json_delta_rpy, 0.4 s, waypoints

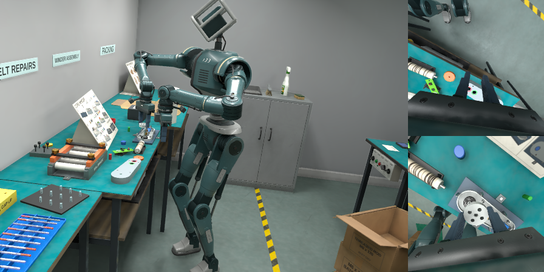R 354 -141 94, 0 0 -100, 34 -94 0, 50. L 399 240 144, 0 0 -100, 23 97 0, 27. Base. Camera 991 1621 644, -48 -82 -30, -88 47 12

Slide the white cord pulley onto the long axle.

{"right": {"position": {"x": -2.5, "y": 18.2, "z": -9.5}, "rotation": {"roll": 0.5, "pitch": -0.1, "yaw": -4.5}, "grip": 0.40}, "left": {"position": {"x": -0.1, "y": -0.2, "z": 0.0}}, "base": {"forward": 0.1, "left": 0.1, "turn_left": 0.0}}
